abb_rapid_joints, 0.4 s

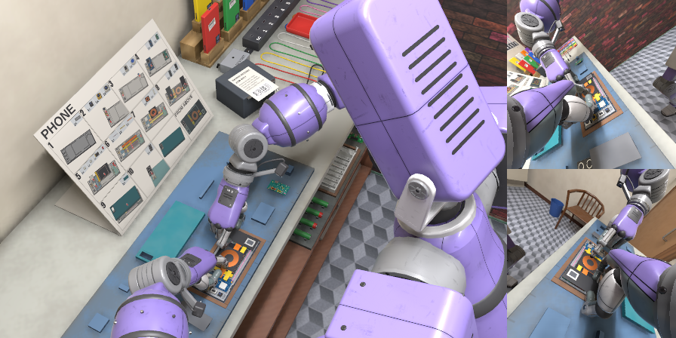R joints 91 44 -91 99 98 -46 -47, 438 -61 16, 0 2 -100, 0 100 2, 14, tips 17 27 106, 17 67 108, 7 44 71, -10 40 63. L joints 91 48 -91 104 96 -47 -45, 425 80 29, 0 -1 -100, 0 100 -1, 0, tips 33 -78 94, 29 -110 121, 5 -40 64, -10 -38 59. Torso joints 444. Base. Camera 91 491 1057, 29 -56 -78, -88 -47 0
T_ROB_R: MoveAbsJ [90.6,44.1,-91.0,98.9,98.0,-45.6,-47.0], vmax, fine, tool0;
T_ROB_R: g_MoveTo 13.7;
T_ROB_R: Set_thumb [17.0,26.5,106.2];
T_ROB_R: Set_index [17.2,66.9,107.9];
T_ROB_R: Set_middle [6.6,43.6,71.1];
T_ROB_R: Set_ring [-9.8,40.2,63.1];
T_ROB_L: MoveAbsJ [91.3,48.4,-90.5,104.2,96.3,-46.8,-44.5], vmax, fine, tool0;
T_ROB_L: g_MoveTo 0.0;
T_ROB_L: Set_thumb [32.8,-77.9,94.2];
T_ROB_L: Set_index [28.7,-110.1,120.9];
T_ROB_L: Set_middle [5.3,-40.5,63.6];
T_ROB_L: Set_ring [-9.8,-37.6,59.1];
Set_torso [444.2];
Set_base [0.0,0.0,0.0];

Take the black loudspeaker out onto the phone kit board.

T_ROB_R: MoveAbsJ [90.9,44.3,-90.6,99.2,98.2,-46.1,-46.9], vmax, fine, tool0;
T_ROB_R: g_MoveTo 0.0;
T_ROB_R: Set_thumb [17.1,29.3,105.4];
T_ROB_R: Set_index [17.6,62.0,106.5];
T_ROB_R: Set_middle [6.6,43.6,71.5];
T_ROB_R: Set_ring [-9.8,40.2,63.5];
T_ROB_L: MoveAbsJ [91.8,47.5,-91.9,104.1,93.2,-47.3,-41.8], vmax, fine, tool0;
T_ROB_L: Set_thumb [32.8,-78.4,93.9];
T_ROB_L: Set_index [25.8,-103.1,122.6];
T_ROB_L: Set_middle [5.3,-40.5,63.5];
T_ROB_L: Set_ring [-9.9,-37.6,59.0];
Set_base [-0.1,-0.1,0.0];
